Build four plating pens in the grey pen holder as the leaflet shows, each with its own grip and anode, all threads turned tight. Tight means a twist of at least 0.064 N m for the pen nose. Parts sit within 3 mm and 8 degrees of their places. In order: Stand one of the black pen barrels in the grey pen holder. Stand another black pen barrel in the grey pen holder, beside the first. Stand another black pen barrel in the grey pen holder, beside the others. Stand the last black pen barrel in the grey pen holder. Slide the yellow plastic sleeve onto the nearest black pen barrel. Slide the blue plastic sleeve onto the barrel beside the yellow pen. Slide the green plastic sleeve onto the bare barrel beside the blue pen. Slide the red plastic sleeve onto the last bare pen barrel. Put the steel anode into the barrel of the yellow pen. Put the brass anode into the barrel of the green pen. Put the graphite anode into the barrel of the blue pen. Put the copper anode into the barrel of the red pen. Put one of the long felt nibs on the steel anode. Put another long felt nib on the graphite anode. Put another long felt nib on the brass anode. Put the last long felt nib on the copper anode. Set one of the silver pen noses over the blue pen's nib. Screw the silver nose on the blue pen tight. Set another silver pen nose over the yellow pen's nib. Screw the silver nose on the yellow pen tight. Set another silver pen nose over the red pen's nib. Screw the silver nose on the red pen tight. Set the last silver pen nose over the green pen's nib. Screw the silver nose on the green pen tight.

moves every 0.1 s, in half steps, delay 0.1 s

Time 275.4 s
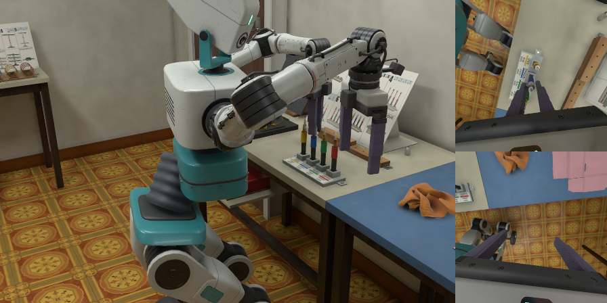C523 R573620525500600500526500403128e514571482 L566647643500600500554500584026e530588709

L500500500500414500500
L500500500500398500500
L500500500500394500500e494478497
L500500500500392500500
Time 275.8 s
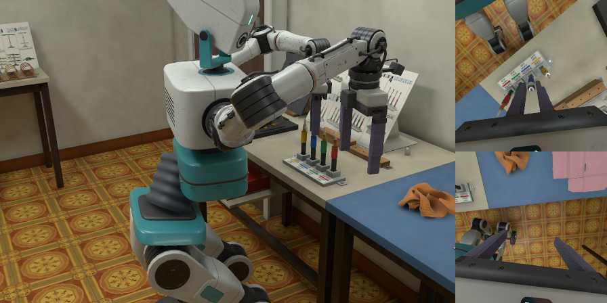C523 R573620525500600500526500403128e514571482 L566647643500600500490500599026e529584709

L500500500500392500500
L500500500498392500500e492478497
L500500500498392500500
L500500500500392500500
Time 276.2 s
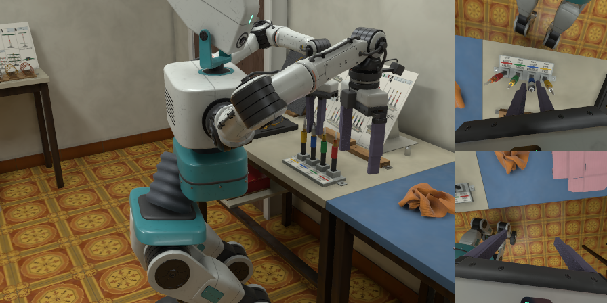C523 R573620525500600500526500403128e514570482 L566647643500600500415500552026e527578708

L500500500500392500500e491474493
L500500500500392500500
L500498500500392498500
L500500500500392498500
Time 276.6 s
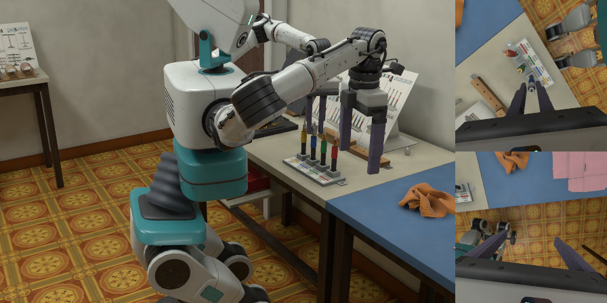C523 R573620525500600500526500403128e514570482 L566647643500600500404500473026e525573706

L500500500500394500500e488472490
L500500500500394500500
L500500500500392500500
L500500500500392500500
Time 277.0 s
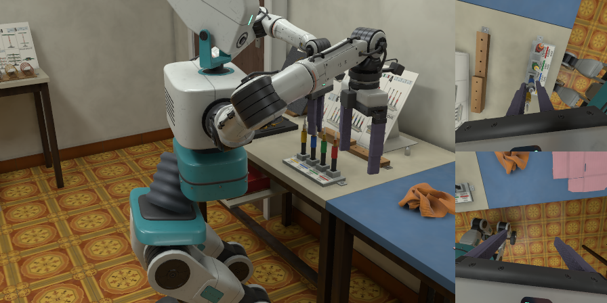C523 R573620525500600500526500403128e514571482 L566647643500600500444500417026e524569704

L500500500500392500500e486468484
L500498500500392498500
L500498500500392500500
L500500500500392500500
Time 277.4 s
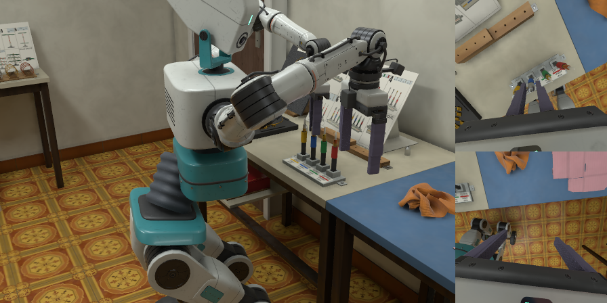C523 R573620525500600500526500403128e514571482 L566647643500600500523500403026e521562701

L500500500500392500500e484466474
L500500498500394500500
L500500500500394500500
L500500500500394500500
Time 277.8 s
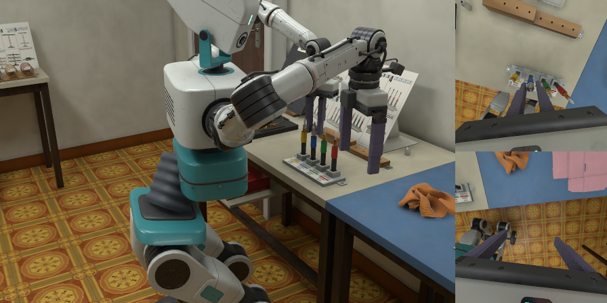C523 R573620525500600500526500403128e514570482 L566647643500600500591500459026e517554694

L500500500500406500500
L500500500500424500500
L500500500500456500500
L500500500500484500500
